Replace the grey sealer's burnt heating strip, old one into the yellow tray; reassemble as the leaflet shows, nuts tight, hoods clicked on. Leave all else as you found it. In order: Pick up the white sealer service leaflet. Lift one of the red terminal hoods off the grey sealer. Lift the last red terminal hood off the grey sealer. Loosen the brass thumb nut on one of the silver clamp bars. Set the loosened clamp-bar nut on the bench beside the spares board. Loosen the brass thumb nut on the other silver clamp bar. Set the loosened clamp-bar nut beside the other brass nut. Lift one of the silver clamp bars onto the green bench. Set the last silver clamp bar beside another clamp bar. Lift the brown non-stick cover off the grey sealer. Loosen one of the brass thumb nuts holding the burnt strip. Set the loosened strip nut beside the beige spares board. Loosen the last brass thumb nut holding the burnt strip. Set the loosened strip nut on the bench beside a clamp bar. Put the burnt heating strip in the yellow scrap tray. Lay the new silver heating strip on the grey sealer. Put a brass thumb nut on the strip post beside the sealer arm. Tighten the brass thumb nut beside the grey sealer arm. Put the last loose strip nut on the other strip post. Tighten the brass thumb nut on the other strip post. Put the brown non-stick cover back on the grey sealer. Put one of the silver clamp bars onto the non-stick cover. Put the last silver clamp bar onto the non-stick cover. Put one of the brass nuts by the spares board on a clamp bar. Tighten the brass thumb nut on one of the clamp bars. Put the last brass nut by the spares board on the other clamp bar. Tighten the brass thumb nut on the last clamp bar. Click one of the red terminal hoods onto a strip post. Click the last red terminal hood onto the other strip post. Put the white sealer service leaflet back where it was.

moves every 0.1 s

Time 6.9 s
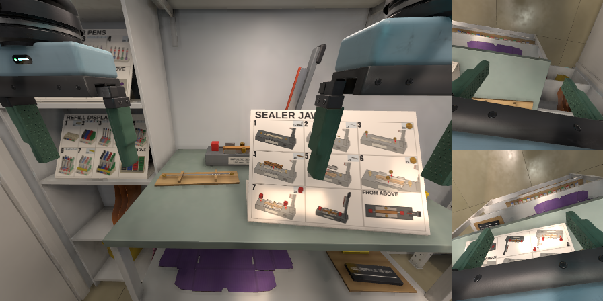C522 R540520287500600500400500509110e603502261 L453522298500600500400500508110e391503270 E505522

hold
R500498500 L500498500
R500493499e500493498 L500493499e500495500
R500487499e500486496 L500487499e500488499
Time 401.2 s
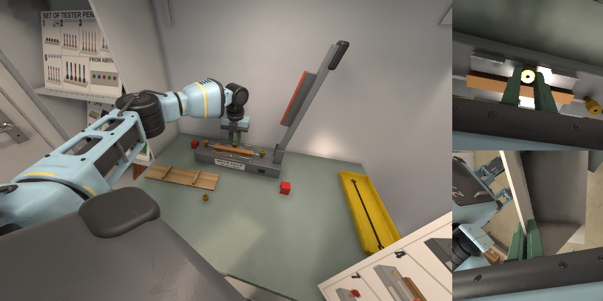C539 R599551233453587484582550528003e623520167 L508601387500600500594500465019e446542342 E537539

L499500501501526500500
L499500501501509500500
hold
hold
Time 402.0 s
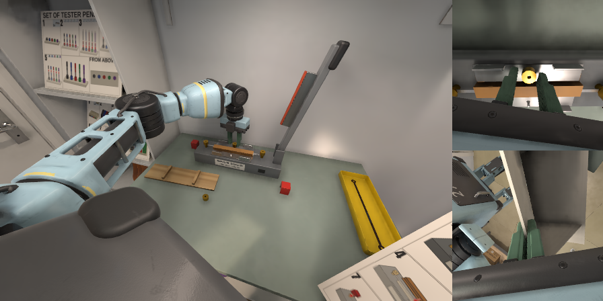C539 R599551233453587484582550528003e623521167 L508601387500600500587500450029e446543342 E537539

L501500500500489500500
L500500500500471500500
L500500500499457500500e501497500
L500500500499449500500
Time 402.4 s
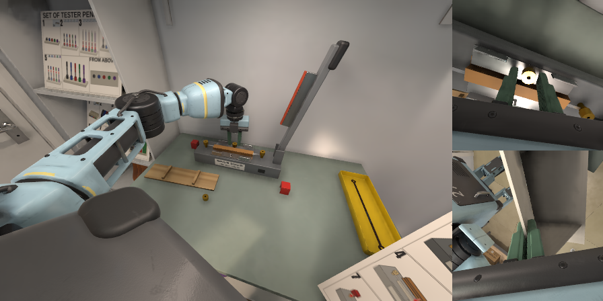C539 R599551233453587484582550528003e623521167 L508601387500600500600500496029e446542342 E537539

L500500500499446500500
L500501499499445500500e500499500
L500500500499445500500
L500499500500446500500
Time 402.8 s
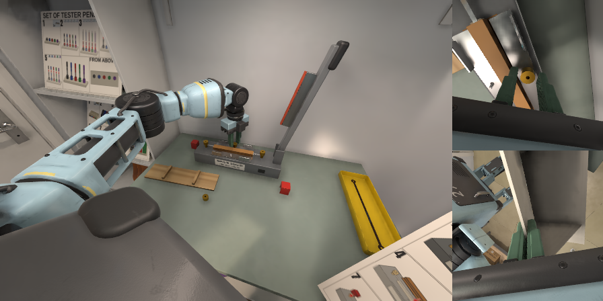C539 R599551233453587484582550528003e623521167 L508601387500600500571500570029e446542342 E537539

L500500500499445500500e501498500
L500500500499444499500
L500500500499444499500
L499500500499445500500e501497500
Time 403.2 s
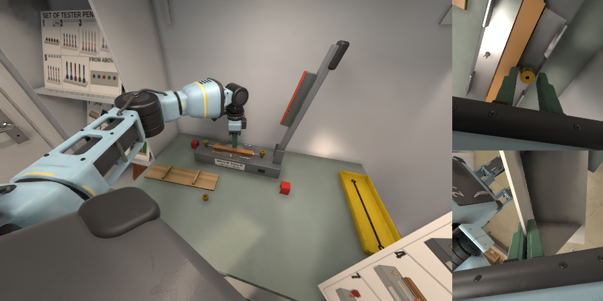C539 R599551233453587484582550528003e623521167 L508601387500600500496500600029e446542342 E537539

L499500500499445500500
L500499500499444500500
L500500500499444500500
L500500500499445500500e502496500
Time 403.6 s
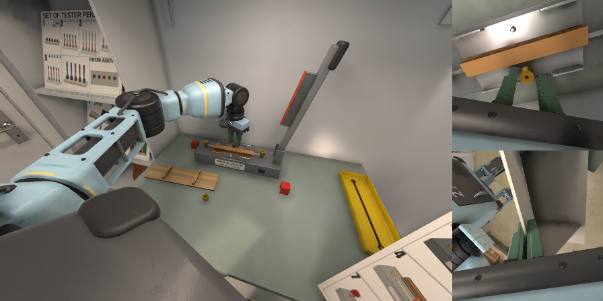C539 R599552233453587484582550528003e623521167 L508601387499600500424499565029e446541342 E537539

L500500500499445500500
L500499500499445499500
L500500500499446499500
L499500500499445500500e500498500
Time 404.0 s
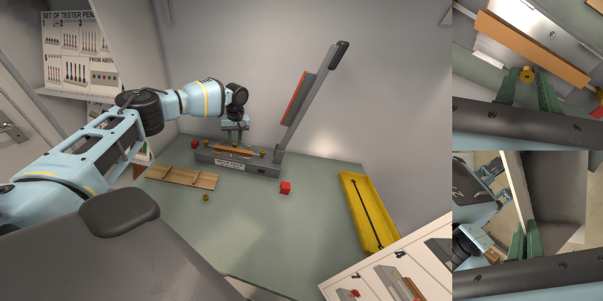C539 R599551233453587484582550528003e623521167 L508601387500600500401500488029e447541342 E537539

L500500500499445500500
L500500500500445500500
L500500500499444500500e499498499
L500500500499444499500
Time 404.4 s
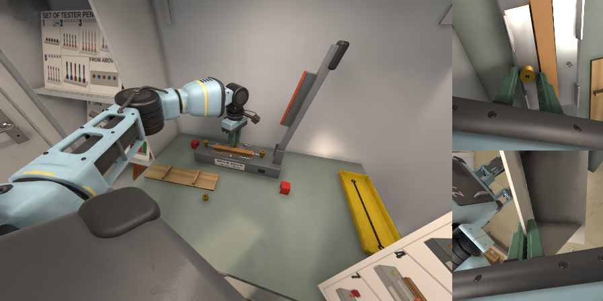C539 R599551233453587484582550528003e623521167 L508601387500600500442500418029e447540342 E537539

L500500500499447499500
L500500500499451500500e501498500
L500500500500464500500
L500499500500484500500
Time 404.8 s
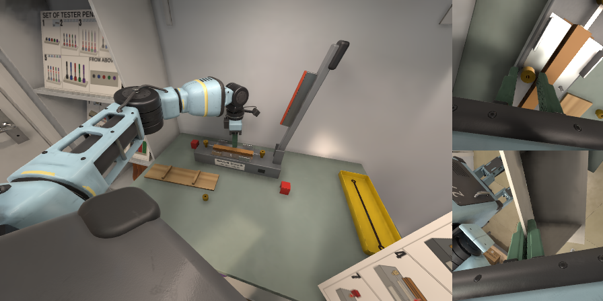C539 R599551233453587484582550528003e622520167 L508601387500600500500500400029e446539342 E537539

L499500500500496500500
L500500500
L500500500500500500471
hold
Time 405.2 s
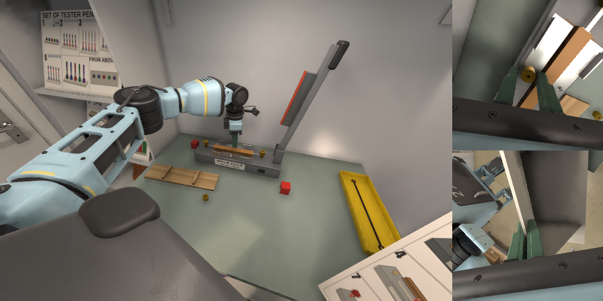C539 R599551233453587484582550528003e623520167 L508601387500600500501500400023e446539342 E537539

hold
hold
L500500500500511500500
L500500500501529500500
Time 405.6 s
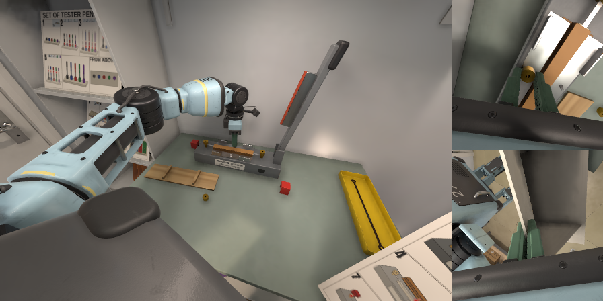C539 R599551233453587484582550528003e623520167 L508601387500600500489500401020e446539342 E537539

L500500500501543500500e500500500
L500500500501550500500
L500500500501554500500
L500500500501555500500e500500500
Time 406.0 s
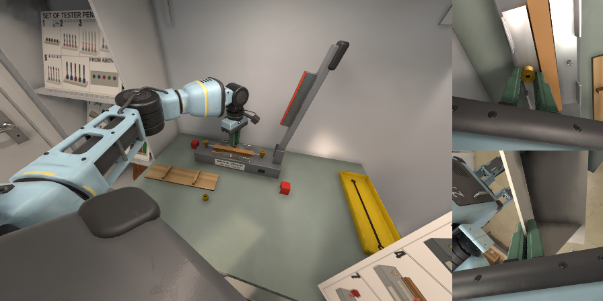C539 R599552233453587484582550528003e623521167 L508601387500600500424499435020e447540342 E537539

L500500499501555500500
L499500499501556500500
L499500499501556500500
L499500499501555500500e498500500
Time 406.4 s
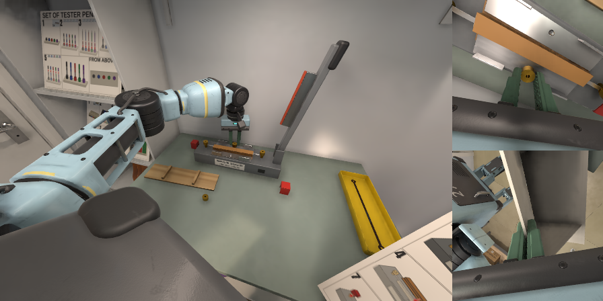C539 R599551233453587484582550528003e622520167 L508601387500600501401500513020e446541342 E537539

L499500499501554501500
L499500499500555501500
L498500499500555501500e500500500
L498500499501555501500
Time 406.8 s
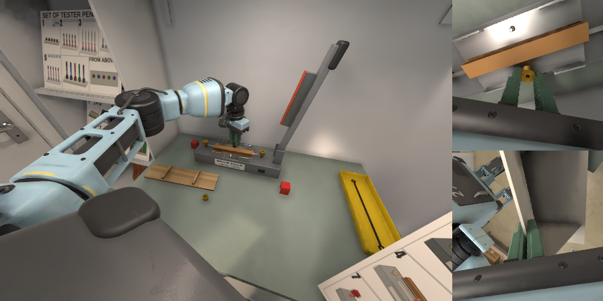C539 R599551233453587484582550528003e622520167 L508601387500600500443500582020e446541342 E537539

L498500500501556501500
L498500500501555501500e500500500
L498501500501555501500
L498501500502555501500
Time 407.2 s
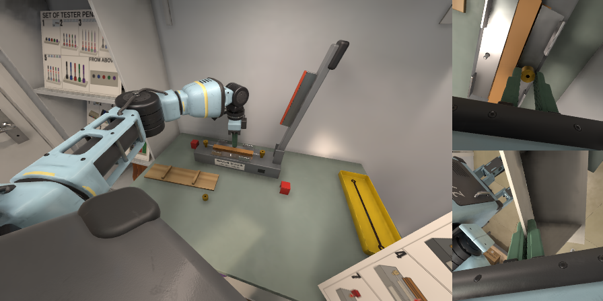C539 R599551233453587484582550528003e622520167 L509601387500600500522500598020e446541342 E537539

L498501500502554501500e498500500
L498501501501555500500
L498501501501555500500
L498501501502555500500e497500500
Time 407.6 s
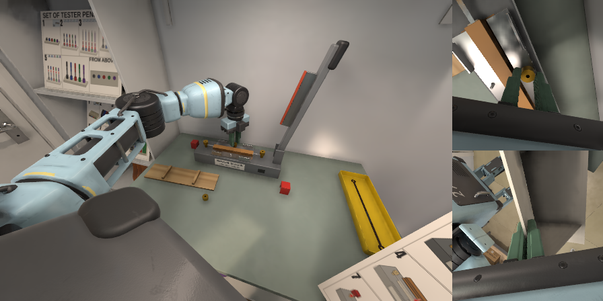C539 R599551233453587484582550528003e622520167 L508601387500600500586500551020e446542342 E537539

L498501501502555500500
L498501501501556500500
L499501501501554500500e500500500
L499501501501549500500
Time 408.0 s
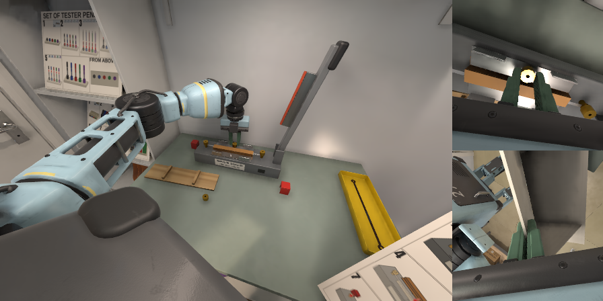C539 R599552233453587484582550528003e623521167 L508601387501600500596499473021e446542342 E537539

L499501501501537500500
L499501500501518501500
hold
hold
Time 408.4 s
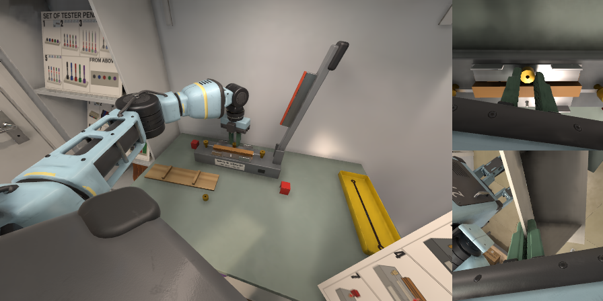C539 R599552233453587484582550528003e623521167 L508601387500600501587500451020e446543342 E537539

L499500500500510500500
L499500500500517500500
L499500501500513500500
hold
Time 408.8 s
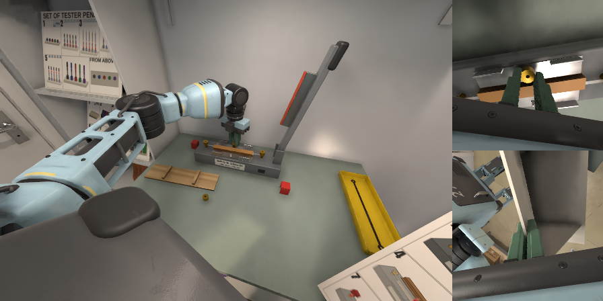C539 R599552233453587484582550528003e623521167 L508601387500600500577500436019e446543342 E537539

hold
L499500501500509500500
L499500501500517500500
L499500500500513500500
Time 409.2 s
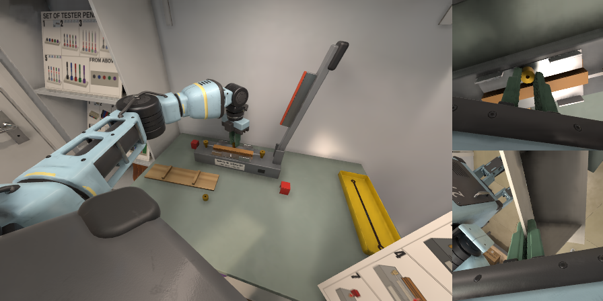C539 R599552233453587484582550528003e622521167 L508601387501600500568499426019e446543342 E537539

hold
hold
L499500500501502501510
hold
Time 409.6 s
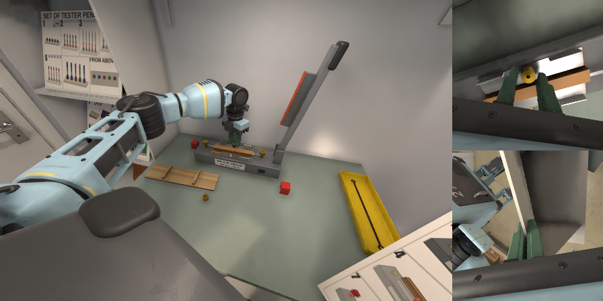C539 R599552233453587484582550528003e623521167 L508601387500600500566500425029e446543342 E537539

L500500500500501500500
L500500500
L500499499
L499493498500498500500e498493500
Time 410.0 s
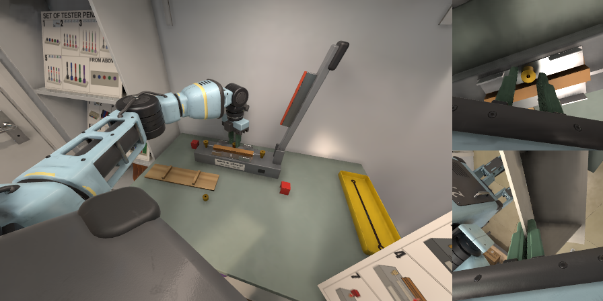C539 R599552233453587484582550528003e623521167 L508601387500600500566500425029e446543342 E537539

L498486495500494500500
L493486485500483500500
L487491474499471500500
L483497467499464500500
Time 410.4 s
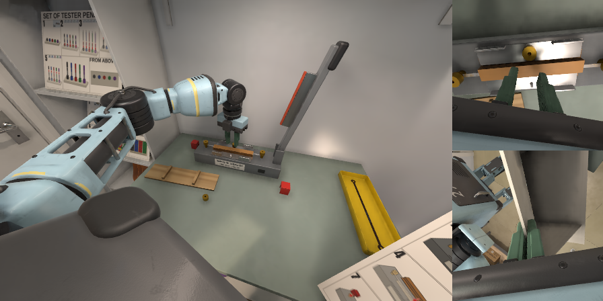C539 R599552233453587484582550528003e623521167 L504596379500600500586500449029e439540342 E537539

L481503461499460500504e463498496
L480507459499458500500e465498495
L479509458499456500500
L479511458499456500500
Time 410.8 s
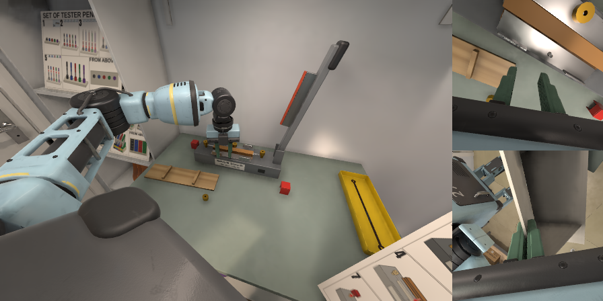C539 R599551233453587484582550528003e623521167 L496599361500600501600500509033e424540339 E537539

L479513458498456500500
L480514458498455499500
L480514458499455500500e474503491
L480514458499455500500e477502491
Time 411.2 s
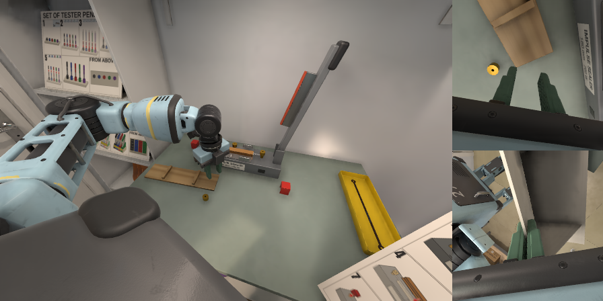C539 R599552233453587484582550528003e623521167 L487605343500600501572499569033e412543336 E537539

L481512461499455500500e481503492
L484510469498463500500
L488506477499474500500
L494502486499485500500
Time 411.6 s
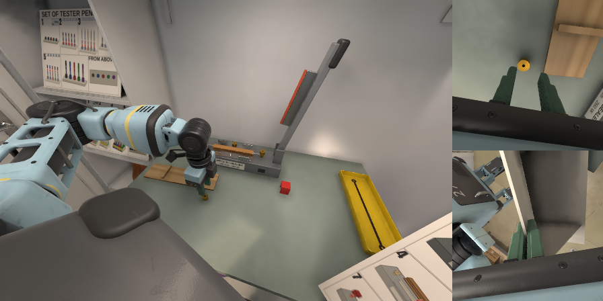C539 R599550233453587484582550528003e622520167 L481607330500600501532499595033e404543332 E537539

L498501494
hold
hold
L499502500
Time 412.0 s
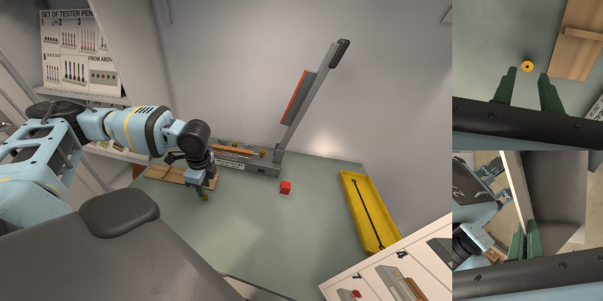C539 R599551233453587484582550528003e622520167 L480607330500600500529500596033e404543332 E537539

L499512500
L500522500
L500522500
L500518500
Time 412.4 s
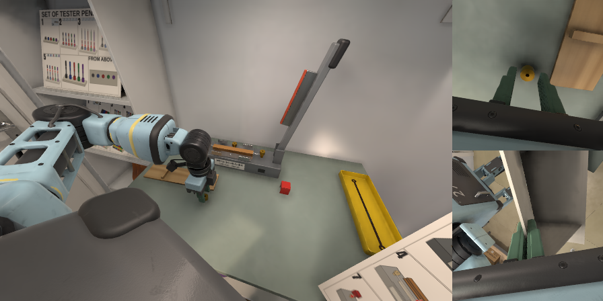C539 R599551233453587484582550528003e622520167 L480615329500600500529500596033e404546332 E537539

L500510500
hold
hold
L500500500500500500467
hold
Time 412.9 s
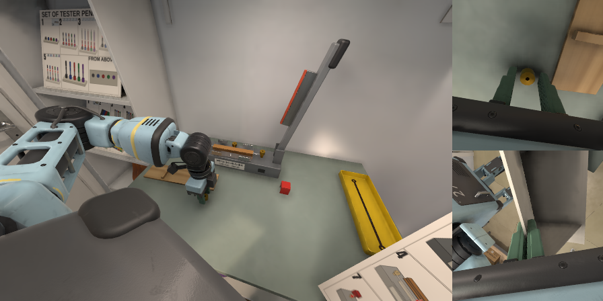C539 R599551233453587484582550528003e622520167 L480617330500600500529500596028e405547332 E537539

hold
hold
hold
hold
L501491502500497500500
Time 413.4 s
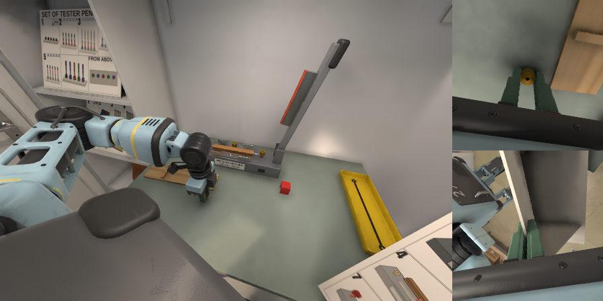C539 R599551233453587484582550528003e622520167 L480617330500600500529500596020e405547332 E537539

L503482505500492500500
L506480511500479500500
L509482515499465500500e507492503
L511484519499455500500e511491505
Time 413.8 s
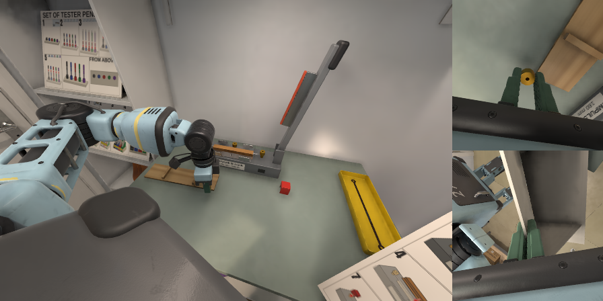C539 R599551233453587484582550528003e623521167 L484609336500600500490500599020e407545334 E537539

L511486520500451500500
L511488520499449500500
L512485521500449500500
L512488521500449500500e514494505
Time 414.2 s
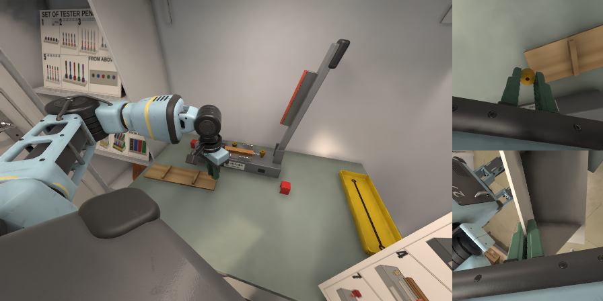C539 R599551233453587484582550528003e623520167 L488603344499600500424500565020e412542336 E537539

L512488521499448500500e512492504
L512488521499448499500
L512490521500448500500
L512490522500448500500
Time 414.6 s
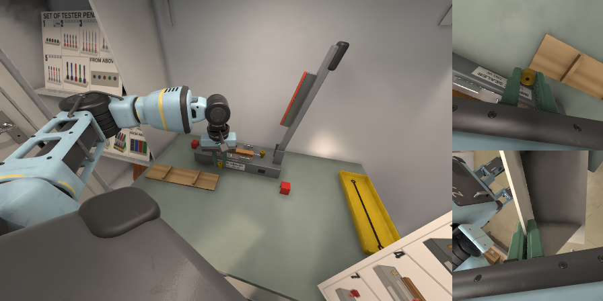C539 R599552233453587484582550528003e623521167 L494599354500600500400500492020e418541338 E537539

L512490522500449500500e515494504
L513490522500448499500e516493504
L513490522500449499500e518494504
L512491522499449500500e517495503
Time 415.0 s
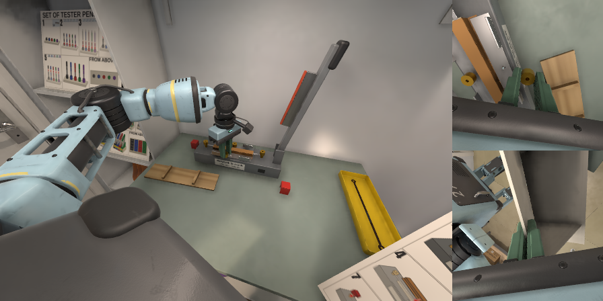C539 R599551233453587484582550528003e623521167 L499594363500600500434500425020e425539340 E537539

L512491522499452500500
L511494520500463500500
L510495517501476500500
L506497510500488500500
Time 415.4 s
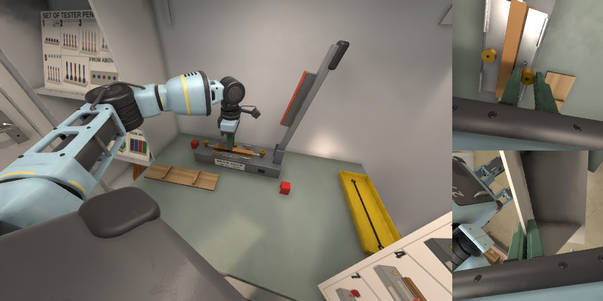C539 R599552233453587484582550528003e623521167 L504592371500600500477500403020e433537341 E537539

hold
hold
hold
L499508500
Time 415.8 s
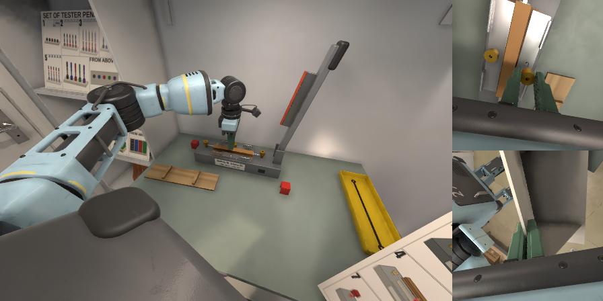C539 R599551233453587484582550528003e623521167 L504592372500600500479500402020e434537341 E537539

L500515500
L500516500
L500512500
hold
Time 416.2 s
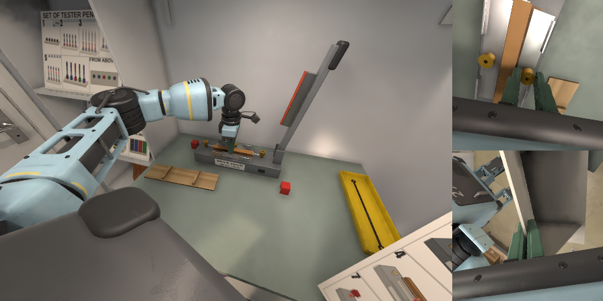C539 R599551233453587484582550528003e623521167 L504598372500600499478499402020e434540341 E537539

hold
L500500500
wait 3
L500500500
L500501500
L500503500
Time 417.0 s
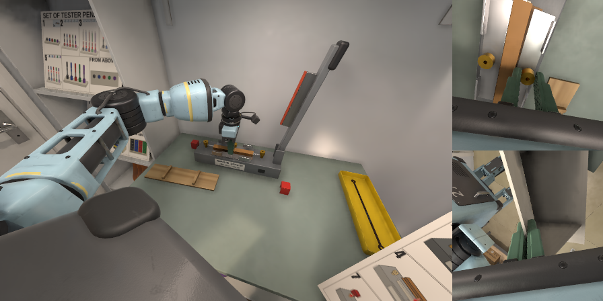C539 R599551233453587484582550528003e623521167 L504599372500600499478499402020e434540341 E537539

L500504500
L500504500
hold
hold
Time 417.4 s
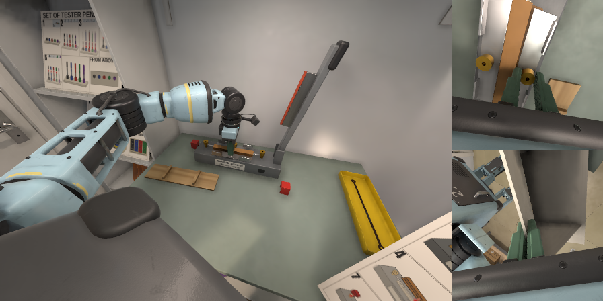C539 R599551233453587484582550528003e623521167 L504600372500600499478499402020e434541341 E537539

hold
L500501500
L500503500
L500504500
L500503500501503500500
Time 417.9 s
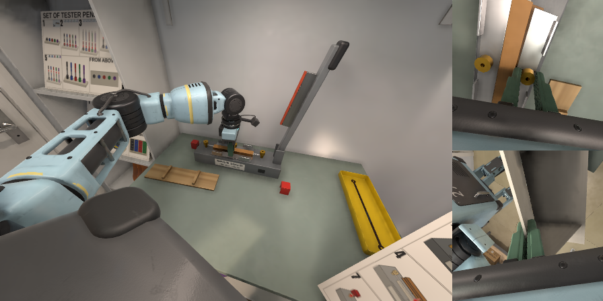C539 R599551233453587484582550528003e623521167 L504601372500600500478499402020e434541341 E537539

L500501500501519499500e499498500
L500500500501536499500
L500500501501547500500
L500500501501553500500e500501500
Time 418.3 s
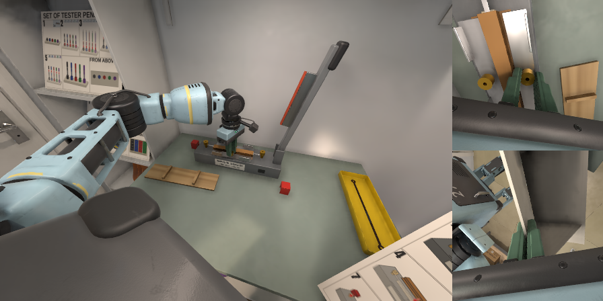C539 R599552233453587484582550528003e623521167 L504601372500600499429500429019e434542341 E537539

L500500501501555500500
L500500501502556500500e500499500
L500500501502555500500
L500500501502555500500
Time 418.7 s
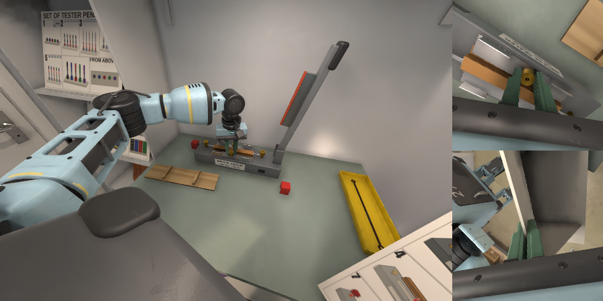C539 R599552233453587484582550528003e623521167 L504601372499600499400500505019e434542341 E537539

L501500501501555499500e500500500
L501500501501555499500
L501500501501556499500
L501500501501555499500e502500501
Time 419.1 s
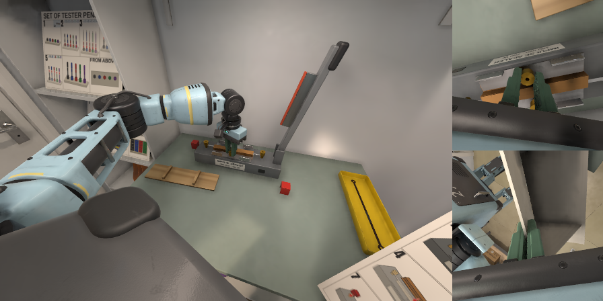C539 R599552233453587484582550528003e623521167 L504602372499600499436500577019e434543341 E537539

L502500501501555500500
L502500501502555499500
L502500501502556499500e499499500
L502500500501556499500
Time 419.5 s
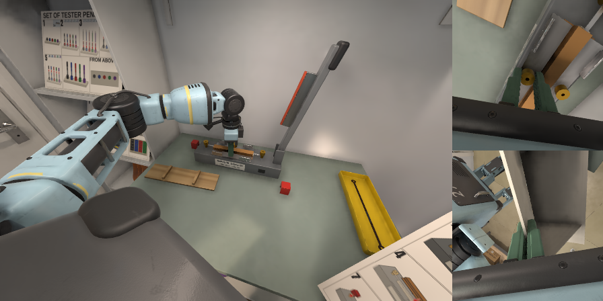C539 R599551233453587484582550528003e623521167 L504601372500600500513500599019e434542341 E537539

L502500500501555500500
L502500500501555500500e501500500
L502500500501555499500
L502500499502555499500
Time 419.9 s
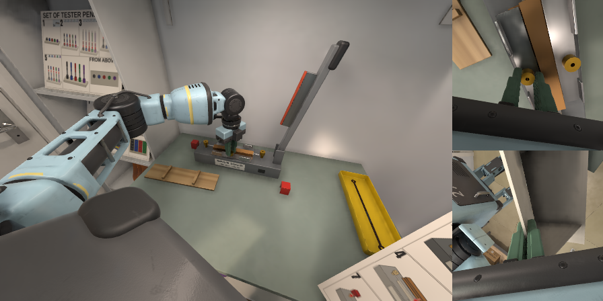C539 R599551233453587484582550528003e623521167 L504601372499600499582501557019e434542341 E537539

L502500499502555499500e499499500
L502500499501555499500
L501499499501556500500
L501499499501555500500
